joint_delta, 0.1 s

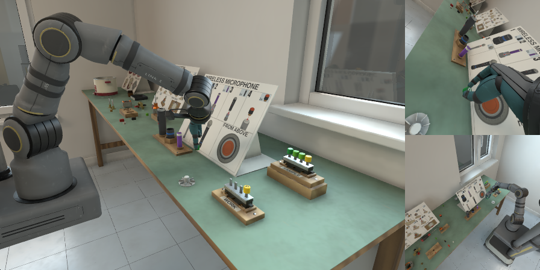R joints 56 26 33 98 30 58 -99, 475 -99 89, 2 4 -100, 55 83 4, 4, tips 13 27 104, 13 51 105, 6 37 57. Torso joints 434. Base. Camera 100 -743 379, 50 80 -33, 85 -53 -1

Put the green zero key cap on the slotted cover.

R530444453545561378626496t500504499i501496499m500500500 B500500500
